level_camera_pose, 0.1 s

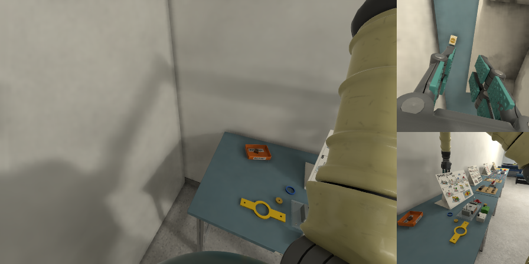R 799 497 509, 2 100 1, -65 2 -76, 34. Base. Camera 699, 0 63 78, 100 0 0
R700624377502600501435502424034 B500500500

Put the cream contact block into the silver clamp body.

R701636378503600502434503425035
